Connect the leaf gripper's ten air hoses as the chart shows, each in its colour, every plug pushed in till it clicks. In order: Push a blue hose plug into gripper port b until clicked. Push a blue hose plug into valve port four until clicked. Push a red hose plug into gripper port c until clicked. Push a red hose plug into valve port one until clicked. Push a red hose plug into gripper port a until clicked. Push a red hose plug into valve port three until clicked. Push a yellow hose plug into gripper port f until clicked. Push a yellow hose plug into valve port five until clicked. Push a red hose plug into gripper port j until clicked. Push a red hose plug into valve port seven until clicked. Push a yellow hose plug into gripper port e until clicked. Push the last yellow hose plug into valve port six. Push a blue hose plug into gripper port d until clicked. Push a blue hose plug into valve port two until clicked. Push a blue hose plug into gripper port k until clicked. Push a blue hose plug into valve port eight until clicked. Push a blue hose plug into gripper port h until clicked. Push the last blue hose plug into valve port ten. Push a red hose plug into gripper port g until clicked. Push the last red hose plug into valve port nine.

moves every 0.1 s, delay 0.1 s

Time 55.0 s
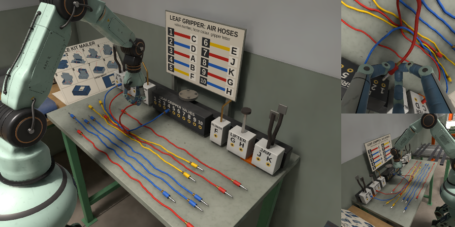C533 R464663523498600498424499566007t500484645i507505643m493505643e425546465

R515532535502494499500m502486495
R515524526502497499500
R514517518502499499500
R509508509502500499500
hold
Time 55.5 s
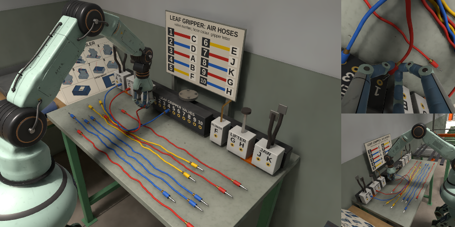C533 R471676538499600500419499559007t500484645i507505643m493505643e433561479

hold
hold
Rt500523486i493483491
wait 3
Rt500517491i498488496m497490498
hold
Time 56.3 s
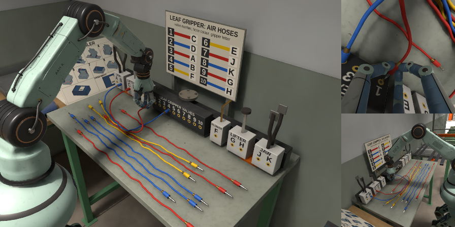C533 R472676538499600500419499559007t500484645i507505643m493505643e433562479

Rt500519490
Rt500520488i497489495m499490497
hold
hold
R501500501500501499500t500513495i488492492m512492492
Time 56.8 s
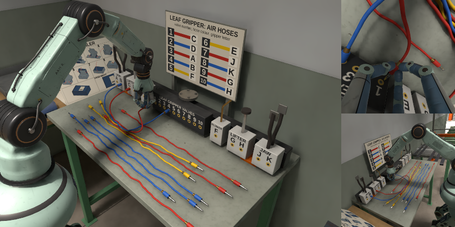C533 R472676538499600500419499559008t500485644i508506644m491506644e433562479

R502500502501504498500
R503500503501505498500i487491491m514490490
R504499503t500508496i488493492m512493492
R504500504t500509495i487493491m513493491
R504500504t500497504i503502505m497502505
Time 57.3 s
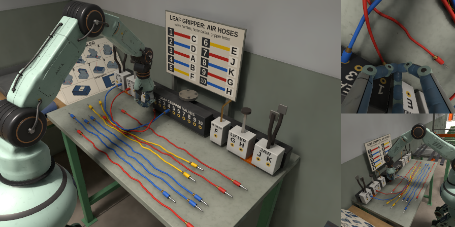C533 R473676539502600501422501563000t500492643i505503642m494503642e433562480

hold
Rt500499503i502501504m499501504
Rt500503501i497499501m503499501
Rt500504500i496498500m505498500
R498500498t500505500i496498500m505497500
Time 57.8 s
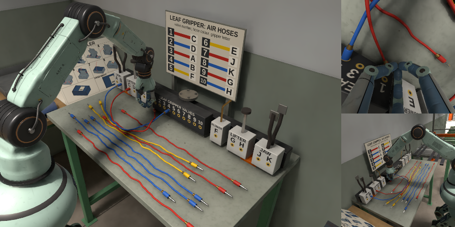C533 R474676540502600501422501563002t500491647i508504647m492505647e434563480

R495500495t500506497i491495495m509495495
R493500494t500505498i493496496m507496496
R493500493t500505498i493496496
R495500495t500505498
hold
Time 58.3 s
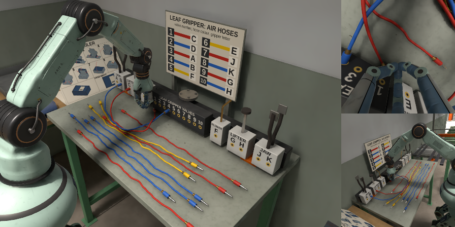C533 R471676537502600501422501563000t500492647i506503648m494504648e433561479

hold
R500500499500499500500
R503500497500496499500t500503498i495497497m505497497
R507499496500491498500t500496499i503501499m497501499
R509498495501487497500t500489499i510506499m490505499
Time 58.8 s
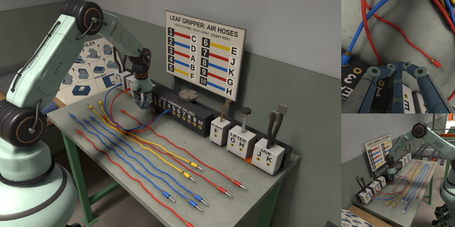C533 R471676536502600501421501561000t500492647i506504648m494504648e432560478

R508498494501484497500t500488499i511507499m489507499
R507498494500482496500t500491500
R507499495500482496500
R507499496500483496500
R508499495500483496500
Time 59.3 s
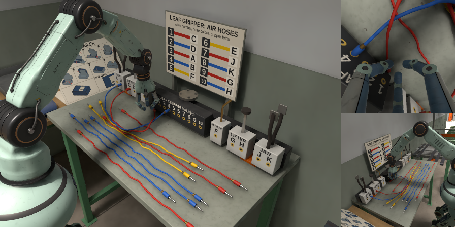C533 R476675534508600504406506535024t500480646i517510646m483510646e433558476

R508499494499483496500
R508501495499483496500
R507504496499484497500
R506507497499486498500
R504510498498492499500
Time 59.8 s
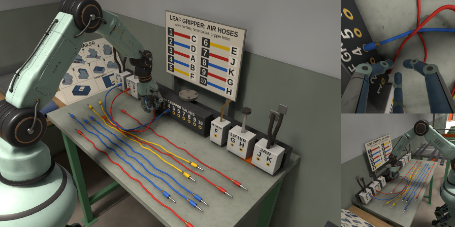C533 R480676531514599506401513504025t500479646i518510646m482511646e433557474

R503512500497497501500
R502512501
R502512501
R501510500t500504499i495497498m505497498
R501508500t500501500i500499500m500499500
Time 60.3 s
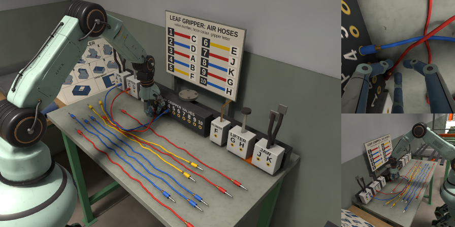C533 R482682531513599504401513495025t500479646i518510646m482511646e436561477

R501505500t500504499i495497498m505497498
Rt500499501i502501501m498501501
Ri501501501m499501501
Rt500503500i498499501m502499501
Rt500505500
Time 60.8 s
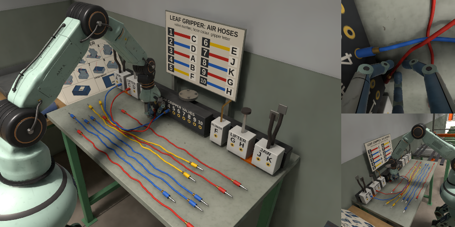C533 R482684531513599504401513496022t500481647i516509646m484509646e436563478

Rt500505500i496498500m504498500
Rt500504500i496498500m504498500
Rt500505500i496498500m504498500
Rt500505500i496498500m504497500
Rt500506500i495497500m505497500
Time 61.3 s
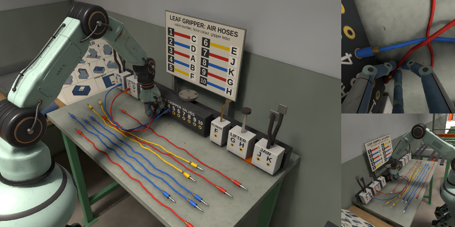C533 R482684531513599504401513496011t500488647i512507647m488507647e436563478

Rt500507499i494496499m506496499
Rt500503499i496497499m507496499
Rt500507497i494496497m507496496
Rt500511495i488493494m513492493
Rt500516492i483490490m517490489
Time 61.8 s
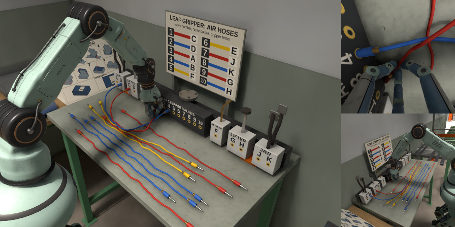C533 R482684531513599504401513496009t500489649i511507648m489507649e436563478

Rt500516492i482489489m518489489
hold
hold
hold
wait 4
R492498490498500501500
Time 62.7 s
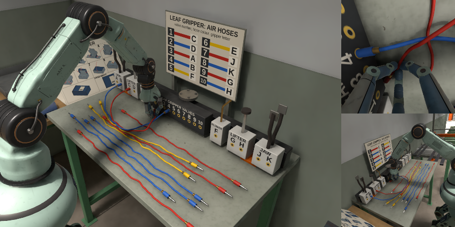C533 R482684531513599504401513496006t500490648i509506648m491507648e436563478

R484495480497501502500
R481486473498506502500i484490490
R481476470500513502500
R486470473502519502500
R493469478503523501500
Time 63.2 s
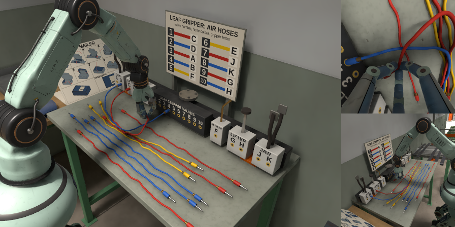C533 R474677519510599501401510509005t500491648i509506647m491507648e432554471

R500473481504525501500
R505478482503525501500
R511484482503526501500
R514490482503525501500
R516495482502525501500
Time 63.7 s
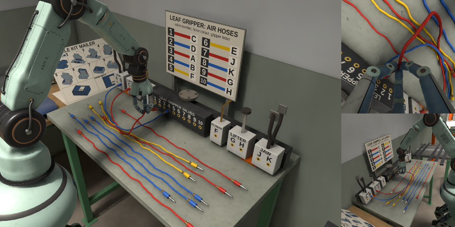C533 R476664508510599504416506554005t500491648i509506647m491507648e427543459

R517497483501525501500
R518499484501525501500
R519502485502525502500
R520506486502526502500
R521509488501526502500
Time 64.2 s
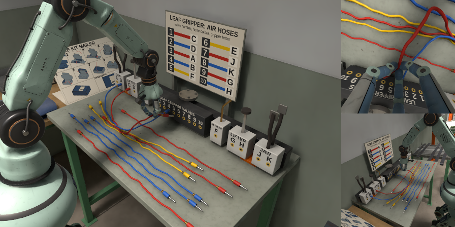C533 R486664499508600503450501587005t500491648i509506647m491507648e431543455

R521512490501525502500
R521517491501525502500
R522522493500525502500
R521526496500524503500
R520530497500522503500
